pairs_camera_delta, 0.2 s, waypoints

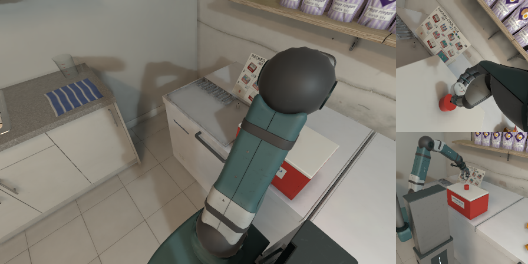R 390 -76 786, 0 67 74, 62 -59 53, 32, tips 16 22 124, 24 69 125, 7 69 125. Base. Head -41 48. Camera 865, 0 -67 -74

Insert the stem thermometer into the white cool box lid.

position x=-1 y=-1 z=+1 rotation rx=+0.0 ry=-0.1 rz=-0.1 grip=-15 thumb thumb_x=+1 thumb_y=+15 thumb_z=-3 index index_x=-1 index_y=-8 index_z=-2 middle middle_x=+0 middle_y=-8 middle_z=-2 | base forward=-15 left=+0 turn_left=-0.1 | head pan=-0.1 tilt=+0.0
